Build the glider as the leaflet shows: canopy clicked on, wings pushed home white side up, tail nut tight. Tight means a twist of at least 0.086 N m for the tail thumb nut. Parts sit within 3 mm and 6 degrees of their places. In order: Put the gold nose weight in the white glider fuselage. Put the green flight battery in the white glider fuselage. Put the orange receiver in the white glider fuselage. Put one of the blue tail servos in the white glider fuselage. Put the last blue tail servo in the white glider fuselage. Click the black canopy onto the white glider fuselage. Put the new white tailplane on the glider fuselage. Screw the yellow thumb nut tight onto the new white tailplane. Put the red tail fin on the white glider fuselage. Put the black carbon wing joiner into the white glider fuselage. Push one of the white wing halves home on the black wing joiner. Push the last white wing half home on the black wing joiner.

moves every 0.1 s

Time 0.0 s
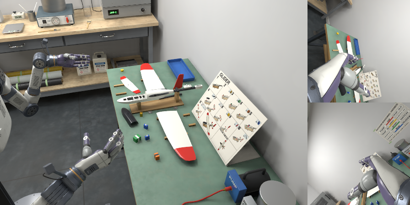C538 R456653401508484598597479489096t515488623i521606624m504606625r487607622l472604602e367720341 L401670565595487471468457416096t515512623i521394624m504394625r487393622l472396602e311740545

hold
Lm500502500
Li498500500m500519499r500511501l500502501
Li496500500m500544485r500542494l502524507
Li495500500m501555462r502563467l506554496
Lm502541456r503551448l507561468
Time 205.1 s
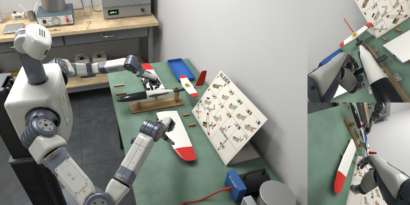C538 R518710454556582513488493599064t515507625i523586625m506586625r490540566l479539560e455699361 L497728569508599493404506473013t518473606i518433608m506457570r490459561l478460555e396707594

Lm500500505r500500504l500500502
L500499500r500500502l500500502
L499493502r500500502
L498487506t500495500i500505500r500501502l501501503
L496484517495501499500
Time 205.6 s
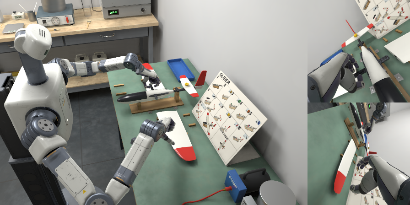C538 R518710454556582513488493599064t515507625i523586625m506586625r490540566l479539560e455699361 L497724571508599492404506473010t518471606i518435608m506457574r490460565l479461559e396706595

L493485528489501498500i500505500
L491489534484501497500t500498500i501505500r500500501
L491496532482501497500i501505500
L493502528482501497500t500498500i501505500
L495506524482501497500t500497500i500505500
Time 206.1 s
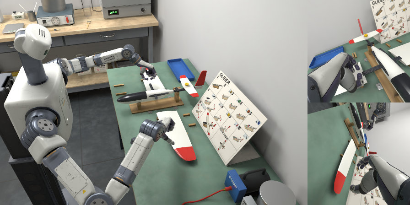C538 R518710454556582513488493599064t515507625i523586625m506586625r490540566l479539560e455699361 L493721586513592463403503474002t518467606i519443608m507457574r490460566l479461559e384701600

L497510518482501497500t500496500i500505500
R500500500 L498514512482501497500i500505500
L500517502484501497500t500497500
L502518493487500498500t500497500
L503512488493500499500t500497500
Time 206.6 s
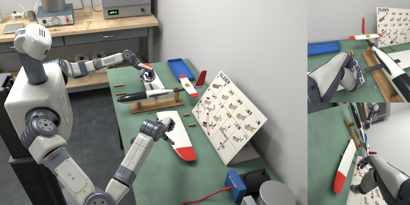C538 R518710454556582513488493599064t515507625i523586625m506586625r490540566l479539560e455699361 L492727587516578440403500475000t518463607i519448608m507457574r490460566l479461559e382708596

L503505487t500496500i500501499
L502501488t500495500
L502500489t500499499i500502499
L503500490t500497497i501505497m500500499r500500498l500500499
L503500490t501494495i502508495m500500497r500500497l500500497
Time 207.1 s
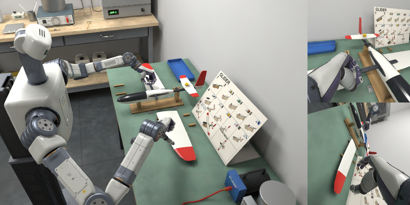C538 R518710454556582513488493599064t515507625i523586625m506586625r490540566l479539560e455699361 L494729581516577438403500475000t517460606i519449608m507457573r490460565l479461559e383710595

L503500491t501491495i502510494m500500497r500500497l501500497
L502500492m500500497r500500497
Lm500500497r500500497l501499497
Lt502491495m500500497r500500497
Lm500500497r500500497l500500498
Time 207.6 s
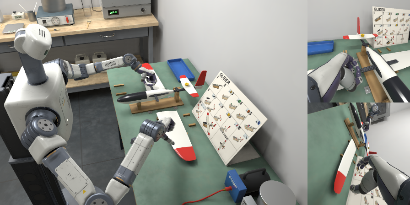C538 R518710454556582513488493599064t515507625i523586625m506586625r490540566l479539560e455699361 L495729578516577438403500475000t517460606i520449608m507457568r490460560l479460554e383710594

Lm500500497r500500497l500500498
Lm500500497l500500498
Lm500500497r500499498l500499498
hold
Lm500499498r499499499l500499499
Lr499499499l500499499
Rt500495500i500507499m500503500r500500501 Lm500499499
Rt499481498i500522495m500515498r499499512l500499505 Lm500499499r500499499
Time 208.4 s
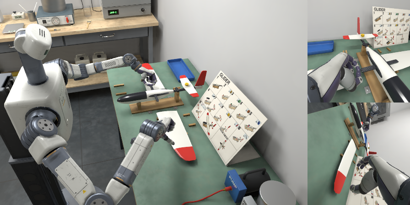C538 R518710454556582513488493599066t515506625i523587625m506586625r490540566l479539560e455699361 L495729578516577438403500475000t517460606i520449608m507456563r490459557l478459551e383710594

Rt499468491i498533488m499529492r497523541l499507529 Lr500498499l500499500
Rt500466486i497532486m498537486r495565546l495540545
Rt499475485i498521488r498589522l489578524
Rt499487489i499512492m499514492l491574498
Rt501495494m499507495l495547479
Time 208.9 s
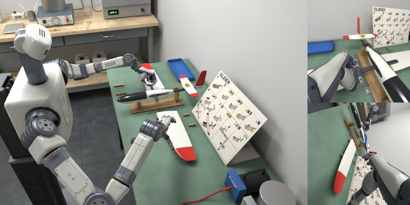C538 R518710454556582513488493599096t514467610i521626610m504625612r486613613l471595604e455699361 L495729578516577438403500475000t517460606i520449608m507455562r490457556l478458551e383710594

Rt501498497r501509495l500516486
R500500501t501503503i500494504m500495504r500497503l503500500
R501497505500502501500t500504505i500494505m500495505r500496504l502498503
R502495510499506503500t500504504m500495504r500496504
R503497519499511505500t500505504i500496504m500496503r500496504l501498502 L500500500
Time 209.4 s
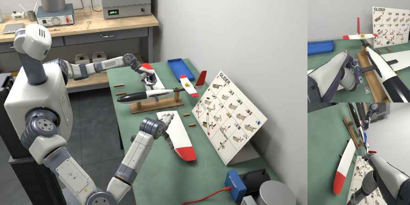C538 R519709456555583510492493599096t515468611i521624612m504625613r487626609l471620589e457699363 L495729578516577438403500475000t517460606i520449608m507455562r490457556l478458551e383710594

R505500526499515507500i500497502m500497502
R506503530500517507500t500503502
R506506530500518507500t500501500i500498501
R505508529500518508500i501500500
R505508528501518508500t500501500i500499500m500499500
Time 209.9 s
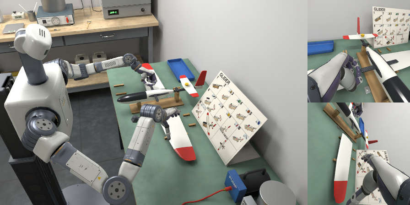C538 R521711470544590494523495597096t515471613i521620614m504622615r487623612l472617592e467701381 L495729578516577438403500475000t517460606i520449608m507455562r490457556l478458551e383710594

R505509528502518508500t500505503i500497501m500498501
R504510528502518507500t500509505i500495502m500497501
R504511527503518507500i500496502m500497501
R505511527503517507500t500506503i500497502
R505513526503517507500t500493496i500505498m500503499
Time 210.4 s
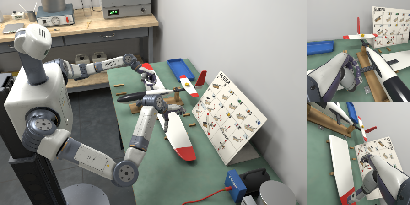C538 R523716483528595487552496585096t515480618i521616616m504618616r487623612l472617592e471704400 L495729578516577438403500475000t517460606i520449608m507455562r490457556l478458551e383710594

R504513525504518506500
R503514524505518506500
R503515524505518506500
R503516523506518506500
R503517522506518505500
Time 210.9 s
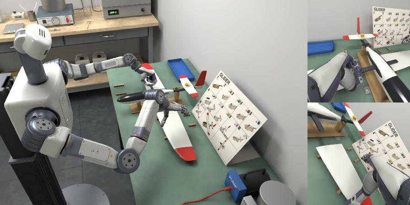C538 R524725498510599489580498561096t514473614i521621614m504622615r487623612l472617592e470707416 L495729578516577438403500475000t517460606i520449608m507455562r490457556l478458551e383710594

R502519521506518505500
R501520520506518504500e494505523
R501521518507517504500
R500521516507516503500
R499518512505512502500
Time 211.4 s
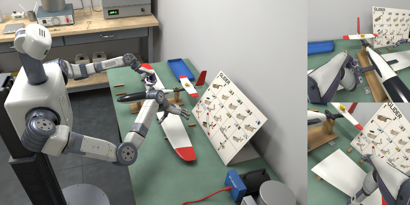C538 R525736508500600499595500532096t514473614i521621614m504622615r487623612l472617592e466710428 L495729578516577438403500475000t517460606i520449608m507455562r490457556l478458551e383710594

R499511507503508501500e498501505
R500505502e501498500
Re501499499
R500500500500501500500
hold
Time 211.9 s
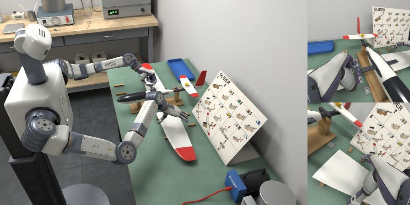C538 R524739510499600502597501524096t514473614i521621614m504622615r487623612l472617592e466710430 L495729578516577438403500475000t517460606i520449608m507455562r490457556l478458551e383710594

R500500500500500500500
R500500500
hold
hold
R500505500
R500510500
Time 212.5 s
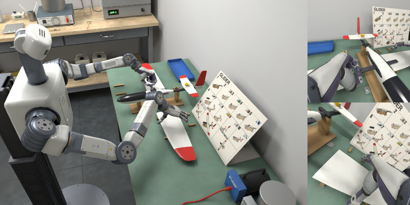C538 R524739510499600502597501525096t514473614i521621614m504622615r487623612l472617592e466711430 L495729578516577438403500475000t517460606i520449608m507455562r490457556l478458551e383710594

R500515499501500500500
R500517499
R500515500
R500511500
R500506500
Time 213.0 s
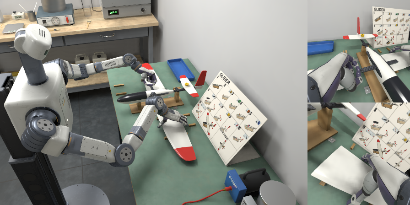C538 R524747510499600503597500525096t514473614i521621614m504622615r487623612l472617592e464714429 L495729578516577438403500475000t517460606i520449608m507455562r490457556l478458551e383710594

R500503500
hold
R500500500t501502502i500496503m500495504r500494504l500495505
Rt501505503
Ri500496503m500495503r500494504l500495504
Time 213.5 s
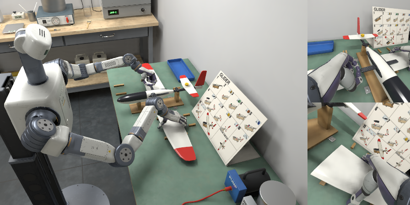C538 R524748510499600503597500525096t515474615i521619616m504619617r487620614l472614595e463714429 L495729578516577438403500475000t517460606i520449608m507455562r490457556l478458551e383710594

Ri500496503m500495503r500495503l500494505
Rt500500501i500495503m500495503r500495503l500491506
Rt500496498i500500499m500496503r500495503
Ri500501499m500495503r500495503
Rm500495503r500495503l500498501
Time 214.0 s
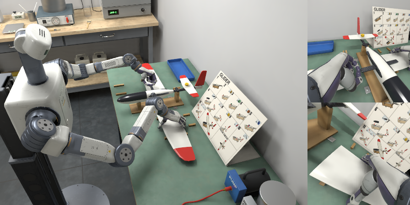C538 R524747510499600503597500525096t516474616i521616617m504613622r488611619l472602603e463714429 L495729578516577438403500475000t517460606i520449608m507455562r490457556l478458551e383710594

Ri500502499m500494503r500501500l500497502
Rm500493502r500502499
Rm500492502l500499500
Rl500496502
Rl500495502
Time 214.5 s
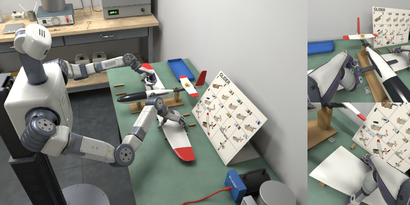C538 R525747510500600503597499525096t516473615i521618617m504610624r487612619l473597606e463714429 L495729578516577438403500475000t517460606i520449608m507455562r490457556l478458551e383710594

Rm500494501l500495502
hold
Rt500501500m500499500r500498500l500502499
Rt500506503i500498501m500498501r500498501l499513494
Rt500510505i500495502m500496501
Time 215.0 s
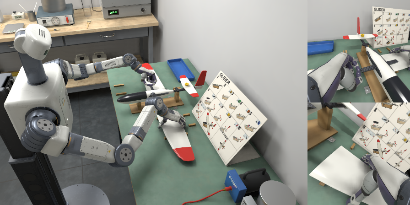C538 R524747510500600503597499525096t516476616i521617617m504609624r487611619l472601604e463714429 L495729578516577438403500475000t517460606i520449608m507455562r490457556l478458551e383710594

Rt500512505i500494503m500494501r500499500
R500502500t499508503m500493501r500496501
R500499500t498507502i500495502m500490502l500499501
R500495500
R500489500t497505501m501489502
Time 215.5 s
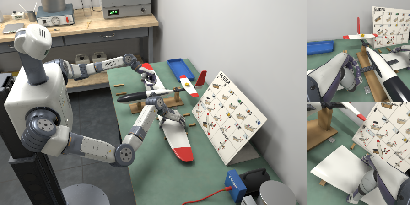C538 R524746510499600503597500525096t517481619i521614618m504609624r487611619l471605602e464714429 L495729578516577438403500475000t517460606i520449608m507455562r490457556l478458551e383710594

R500485500
R500485500
R500488500t496504501
R500493501
hold
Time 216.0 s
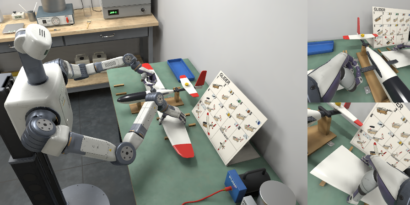C538 R524740510499600503597500525096t516481618i521614619m504609624r487610620l472604602e465712429 L495729578516577438403500475000t517460606i520449608m507455562r490457556l478458551e383710594

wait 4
Rt497504501i500496502r501496501
hold
hold
R501495497498500499500
R501488493496501498500
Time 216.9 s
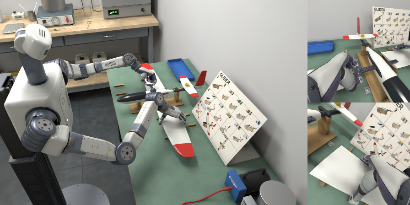C538 R524739510499600502597500525096t515480618i521613619m504608624r488610620l472604602e465711429 L495729578516577438403500475000t517460606i520449608m507455562r490457556l478458551e383710594

R498476491493503497500e509487499
R495466490491505496500e512480502
R489459494488505495500e516468506
R483460500486505495500e519457510
R478468507487505496500e515458515
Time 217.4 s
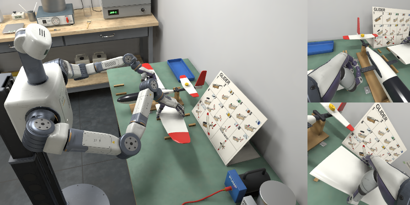C538 R520722506507599485598496517096t515480618i521613619m504608624r488610620l471604602e472698431 L495729578516577438403500475000t517460606i520449608m507455562r490457556l478458551e383710594

R476479510489505497500e509464518
R482495509493503499500t498504501m500490502e504478513
R492506504e501492504
R498508500e500500500
Re500500499
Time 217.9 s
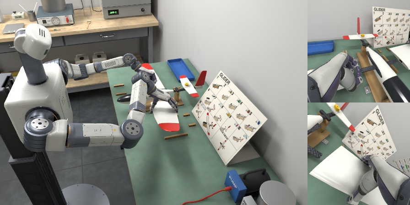C538 R513719508509596474599495513096t516479618i521613619m504608625r488609620l471604602e474689436 L495729578516577438403500475000t517460606i520449608m507455562r490457556l478458551e383710594

R500500500
hold
hold
Rt499505502r500496502
hold
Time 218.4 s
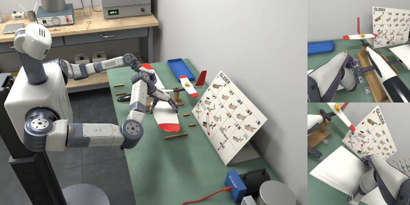C538 R513719508508596474599495513096t516479618i521613619m504607625r488609620l471604602e474689436 L495729578516577438403500475000t517460606i520449608m507455562r490457556l478458551e383710594

hold
R500500504501500499500t497505502r500494502
R500499507502500498500e501495502
R499499507e502491502
R499500506e502490503
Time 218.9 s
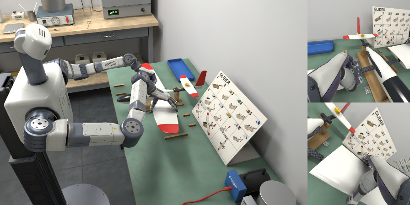C538 R513719510510596476599493513096t517478618i521613619m504607625r487608621l471604602e475687437 L495729578516577438403500475000t517460606i520449608m507455562r490457556l478458551e383710594

R500501505e501492502
Re502492501
R501501501
R502502501e501495500
R502502502e501494500
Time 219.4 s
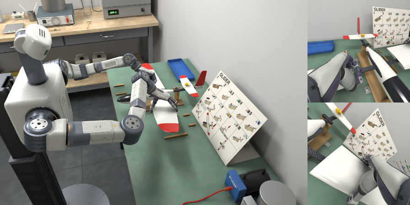C538 R513720512510597476599493513096t516478618i521612619m504607625r487608621l471604602e476683437 L495729578516577438403500475000t517460606i520449608m507455562r490457556l478458551e383710594

R502502502501499500500e502493498
R503503501503498500500e503495494
R504504500505497501500e504497490
R504506500506497501500e503502488
R504506501506496501500
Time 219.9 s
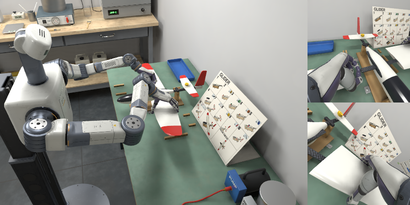C538 R515722513510598482598493517096t516478618i521612619m504607625r487609621l471604602e477682434 L495729578516577438403500475000t517460606i520449608m507455562r490457556l478458551e383710594

R504506501506496501500
R504505501506496501500
R504505500507496501500
R504506500507496501500
R504506500506497501500
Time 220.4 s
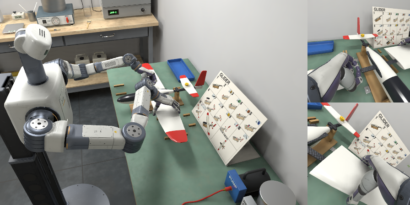C538 R517725513509599495597492525096t516478618i521612619m504607625r487609621l471604602e478686427 L495729578516577438403500475000t517460606i520449608m507455562r490457556l478458551e383710594

R504505501506497501500
R503504501505497501500
R501503501504498501500
hold
R499499501
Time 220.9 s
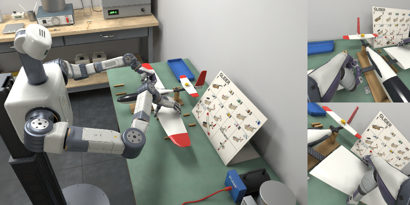C538 R518727514508600503596492528096t516478618i521612619m504607625r487609621l471604602e477688423 L495729578516577438403500475000t517460606i520449608m507455562r490457556l478458551e383710594

hold
hold
hold
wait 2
R500500503499499500500
R499499506498498500500
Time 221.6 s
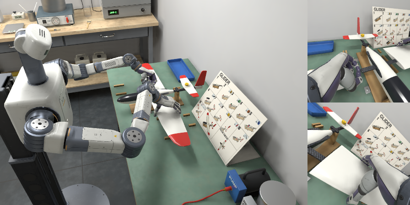C538 R518727515508600502595492529096t516478618i521612619m504607625r487609621l471604602e477688424 L495729578516577438403500475000t517460606i520449608m507455562r490457556l478458551e383710594

R498499510498499499500
R497499512
R496500513
R496500513e499495514
R496500513e499493513
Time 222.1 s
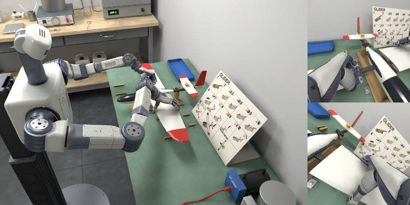C538 R516727522508600501595492529096t516478618i521612619m504607625r487608621l471604602e477687430 L495729578516577438403500475000t517460606i520449608m507455562r490457556l478458551e383710594

R496499513e499492513
R496500511t496507502i500498501m501492502r501494502e500491511
R497500508e501490508
R499499506e501491507
R499499504500501500500e500493505
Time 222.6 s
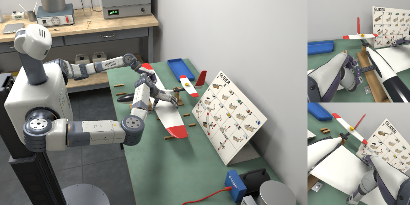C538 R515727526508600501595492529096t515479618i521613619m504608626r487609621l471604602e476682435 L495729578516577438403500475000t517460606i520449608m507455562r490457556l478458551e383710594

hold
R499500502
hold
hold
hold
Rt500503502i500498501m501495501r501496501 L499500506
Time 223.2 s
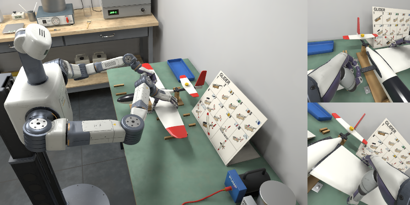C538 R515727526508600501596492528096t515479618i521613619m504608626r487609621l471604602e476682436 L495729578516577438403500475000t517460606i520449608m507455562r490457556l478458551e383710594

Rt501500500i501500500m500500501r500500501 L498499512
Rt498498499i500502499m500502499r500502499l500502499 L499497520
R500498502t502497498i500505497m500504498r500504497l500504497 L501496524
R500492501500499501500t502493495i500510492m500510492r500511492l500512490 L501499521
R501485501502500502500t505493494i500507495m501510491r501508494e503488496 L501504514
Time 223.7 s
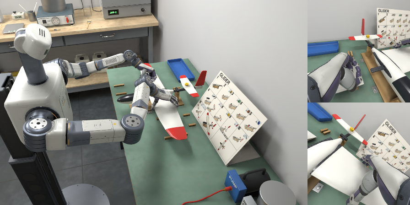C538 R515725527508600501595492529096t516474616i521618616m503613623r487614618l472607600e476681436 L494728588516577438403500475000t517460606i520449608m507455562r490457556l478458551e384708595

R504481505508500503500t497497497i500503498m501510492r500508494e505482495 L501504506
R508479511514500505500t498501500m500505496r500504497l499506495e505483493
R512484514517501507500m500502499l499505495e503491493
R513490517518501508500e501501497
R513498518518500508500e499508497
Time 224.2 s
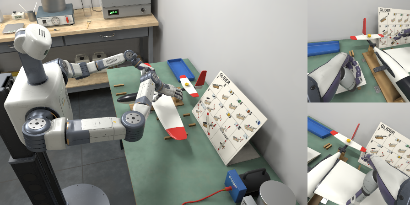C538 R518717533500598521596494527096t515472614i521621614m504623615r487622612l472616593e478675433 L495728589516577438403500475000t517460606i520449608m507455562r490457556l478458551e385709595

R512504518518500508500e499507498
R511511515518501507500e499511497
R509518512517501506500
R506520507513501505500
R503517503509500503500
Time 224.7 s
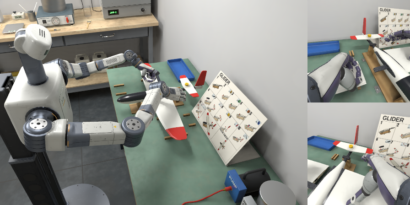C538 R523722542487584552597500525096t515472614i521621614m504622615r487622612l472616593e477683432 L495729589516577438403500475000t517460606i520449608m507455562r490457556l478458551e385709595

R501509501505500501500
Rt499501500
R500503500
hold
Rt498500500
hold
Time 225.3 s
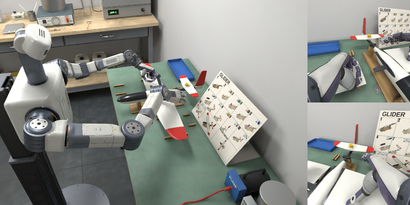C538 R523724543485582556597500526096t516472614i521621614m504622615r487622612l472616593e477685431 L495728589516577438403500475000t517460606i520449608m507455562r490457556l478458551e385709595

hold
Rt497501500 L501501501
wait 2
Rt497500500 L501500500
hold
Lt502492497i501505497m500500501
Lt501506510i498487507m499502510r500500503l501501501
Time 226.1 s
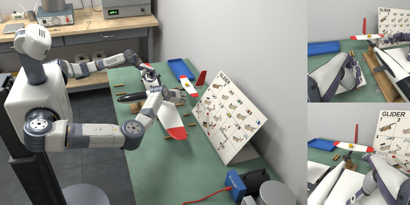C538 R523724543485582556597500525096t516472614i521621614m504622615r487622612l472616593e477685431 L495729589516577438403500475000t517459606i520449608m507455563r490457556l478458551e385709595

Lt500537518i497454511m498486537r499499530l502505513
Rt496500500 Lt497566507i500430501m497447550r497467556l500493542
Lt497564493i503444495m498418534r495423548l495453551
Rt496501500 Lt496542484m499433510r498416519l488415521
Lt500519487i502485492r501449496l491425491
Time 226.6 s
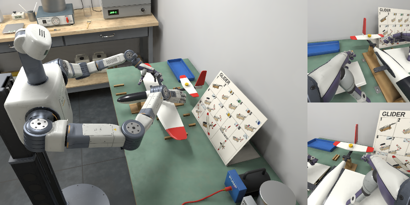C538 R523724543485582556597500525096t516472613i521621614m504622615r487622612l472616593e477685432 L495729589516577438403500475096t513529613i520379612m504383614r486392615l474416606e385709595

Lm500487494r502483493l497464482
Li500494496m500493497r501491495l501492491
Rt496500500 L501498503501500501500t500495505i500504504m500501503r500501503l502501501
L501494506503500501500t500495505i500505504m500503504r500502503
L503492513508500502500i500505504m501505504r500505504
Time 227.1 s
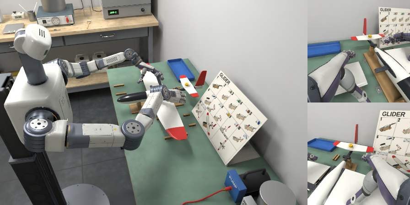C538 R523724543485582556597500525096t515472614i521621614m504622615r487622612l472616593e477685432 L495727591515579441403500475096t515532611i521375611m504374613r488376610l471382591e386708596

L504495520514500504500t500496503i500505503m500504503r500503502
L505500526517500505500t500499500i500501500m500501500
L505505526519500505500t500496502i500502501m500501500r500501501
L505509525519500505500t500498501i500499500
L505512522519500505500i500500501m500501501
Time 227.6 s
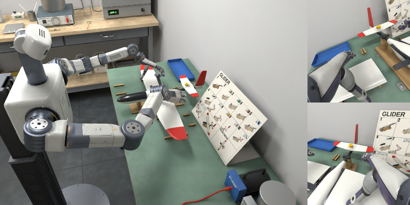C538 R523724543485582556597500525096t515472614i521621614m504622615r487622612l472616593e477685432 L497729605507595469403499475096t515528613i521377612m504377614r488378612l471382591e391701599

L504516518519500505500t500496503i500502502m500502502
L504519515519500505500t500492504i500505502m500503502
L503519510516500504500t500502499i501500500m500499500
L502515505512500503500t500501500i500502502m500501501
L501510501507500501500t500505497i500498500m500499500
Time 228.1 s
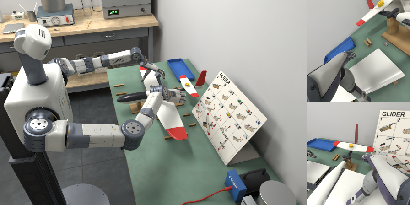C538 R523724543485582556597500525096t515472614i521621614m504622615r487622612l472616593e477685432 L498738611500600496403499475096t515526615i521380615m504378615r488378612l471382591e394701598

Rt495501500 L501505500503500500500t500502499
hold
hold
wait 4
L500505501
L500511501499499501500
